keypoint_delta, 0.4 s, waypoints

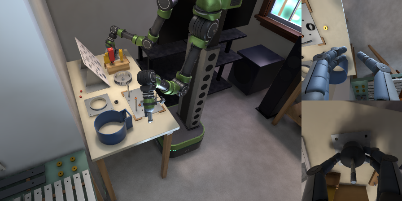R -361 1034 1625, 1 100 0, 78 0 62, 49, tips 0 -32 145, 12 34 147, -12 34 147. L -5 838 697, 0 100 0, 16 0 -99, 25, tips 0 22 146, 12 -20 147, -12 -20 147. Base. Camera 1867, 0 71 70, 100 -1 0

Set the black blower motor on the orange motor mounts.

R500492500512499510488499491t500535486i500470491m500470491 L500500500501500496500500505t500501500i500500500m500499500 B500500500
